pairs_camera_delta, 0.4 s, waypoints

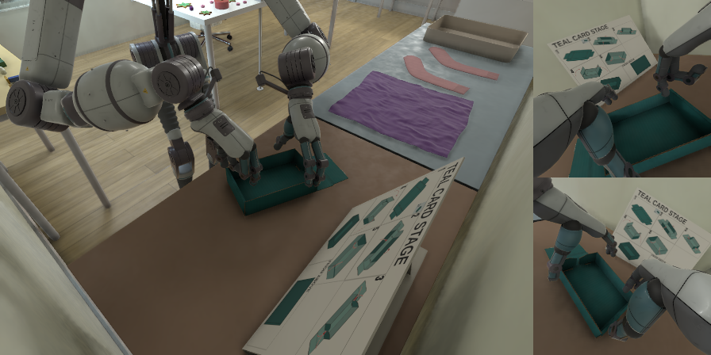R -70 -17 733, 1 64 77, 79 46 -40, 50, tips 22 10 154, 21 105 154, 9 54 93. L 69 -35 789, -19 81 55, -45 -57 69, 119, tips 20 30 142, 30 -148 141, 6 -147 143. Base. Camera 596, 2 -71 -71

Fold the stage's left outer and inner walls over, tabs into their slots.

R: position x=+19 y=-2 z=+7 rotation rx=-0.3 ry=+15.8 rz=+6.8 thumb thumb_x=+0 thumb_y=+0 thumb_z=+0 middle middle_x=+0 middle_y=+1 middle_z=+0 | L: position x=+48 y=-22 z=-5 rotation rx=+2.4 ry=+3.5 rz=-1.6 thumb thumb_x=+1 thumb_y=+3 thumb_z=-1 index index_x=+0 index_y=+0 index_z=+1 middle middle_x=+0 middle_y=-2 middle_z=-1
